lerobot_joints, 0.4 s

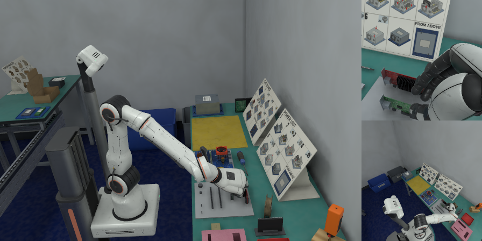R joints 24 -1 127 47 52 -70, 548 -13 94, 0 50 -87, 100 0 0, 14, tips 21 49 176, 33 84 178, 9 84 178, -14 57 93, -31 55 84. Torso joints 429. Base. Camera 431 -1175 1048, -6 89 -46, 100 3 -9
{"j1.pos": 24.3, "j2.pos": -1.1, "j3.pos": 126.7, "j4.pos": 47.4, "j5.pos": 51.7, "j6.pos": -69.9, "grip.pos": 10, "thumb_x.pos": 21.3, "thumb_y.pos": 49.0, "thumb_z.pos": 176.5, "index_x.pos": 33.3, "index_y.pos": 84.4, "index_z.pos": 178.3, "middle_x.pos": 8.9, "middle_y.pos": 84.2, "middle_z.pos": 178.0, "ring_x.pos": -13.9, "ring_y.pos": 57.1, "ring_z.pos": 93.3, "little_x.pos": -30.6, "little_y.pos": 55.0, "little_z.pos": 84.3, "t1.pos": 429.0, "forward.pos": 0.0, "left.pos": 0.0, "turn_left.pos": 0.0}

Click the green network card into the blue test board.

{"j1.pos": 24.1, "j2.pos": -1.4, "j3.pos": 127.1, "j4.pos": 47.3, "j5.pos": 51.3, "j6.pos": -69.6, "grip.pos": 12, "thumb_x.pos": 21.3, "thumb_y.pos": 47.7, "thumb_z.pos": 176.9, "index_x.pos": 33.4, "index_y.pos": 85.1, "index_z.pos": 178.5, "middle_x.pos": 9.0, "middle_y.pos": 84.8, "middle_z.pos": 178.3, "ring_x.pos": -14.0, "ring_y.pos": 57.2, "ring_z.pos": 93.8, "little_x.pos": -30.4, "little_y.pos": 55.0, "little_z.pos": 84.7, "t1.pos": 429.0, "forward.pos": 0.0, "left.pos": -0.2, "turn_left.pos": 0.0}
